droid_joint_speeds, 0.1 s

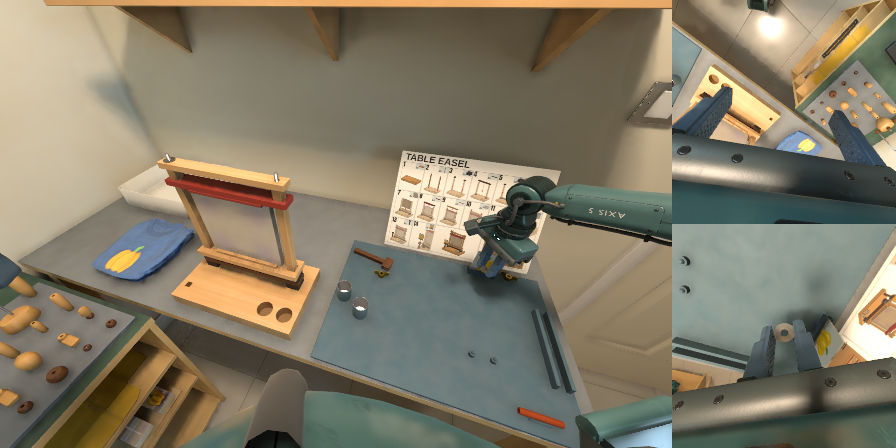R joints 93 72 -114 93 -91 69 -74, 433 -437 130, 0 -1 -100, 100 9 0, 22. L joints 125 73 -84 124 -57 115 -121, 291 300 440, 0 0 -100, 0 100 0, 110. Torso joints 432. Base. Camera 112 -14 608, 74 -13 -66, -17 -99 0

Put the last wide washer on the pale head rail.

[0.17, -0.28, 0.19, 0.30, -0.01, 0.34, 0.43, 0.81, 0.00, 0.00, 0.00, 0.00, 0.00, 0.00, -0.01, 0.00, 0.000, 0.000, 0.000, 0.00]
